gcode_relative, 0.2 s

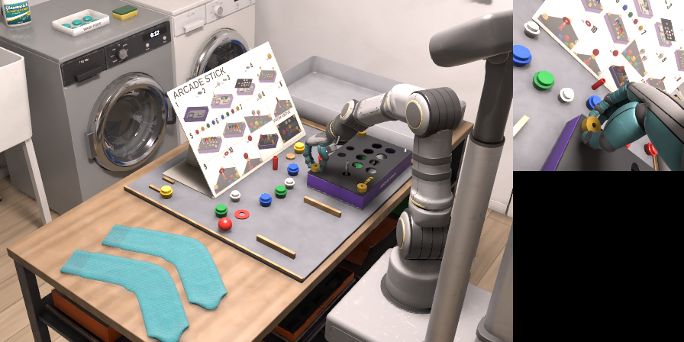R 446 -180 79, 0 0 -100, 99 -14 0, 19, tips 12 22 104, 18 53 106, 4 53 105. Base. Camera -305 1063 1023, 50 -66 -55, -79 -61 1

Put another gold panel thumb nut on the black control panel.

G91 G1 X0.4 Y0.0 Z0.0 A0.0 B0.0 C0.0 S21.1
M100 (thumb) -0.4 -3.6 0.3
M100 (index) 0.1 2.6 0.3
M100 (middle) -0.1 2.1 0.2
